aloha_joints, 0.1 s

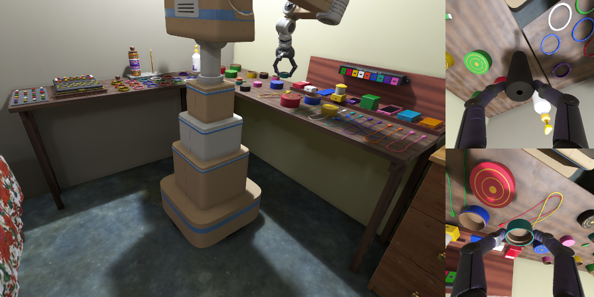R joints 69 32 -87 123 -85 -39 68, 347 -173 876, 32 12 -94, -33 94 0, 43, tips 0 -30 146, 0 29 147. L joints 111 72 -121 117 -78 -9 102, 319 470 937, 9 13 -99, -85 53 -1, 42, tips 0 30 146, 0 -29 146. Torso joints 548. Base. Camera -692 -986 1142, 54 68 -49, 79 -61 3
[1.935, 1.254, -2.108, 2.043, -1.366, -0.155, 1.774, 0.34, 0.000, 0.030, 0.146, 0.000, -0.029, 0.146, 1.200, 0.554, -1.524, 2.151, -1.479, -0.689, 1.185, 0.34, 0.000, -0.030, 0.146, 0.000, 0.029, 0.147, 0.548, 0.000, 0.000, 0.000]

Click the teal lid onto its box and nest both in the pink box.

[1.936, 1.255, -2.107, 2.046, -1.367, -0.154, 1.775, 0.22, 0.000, 0.010, 0.140, 0.000, 0.002, 0.134, 1.199, 0.554, -1.524, 2.152, -1.479, -0.690, 1.186, 0.22, 0.000, -0.026, 0.145, 0.000, 0.023, 0.145, 0.548, 0.011, 0.000, 0.002]
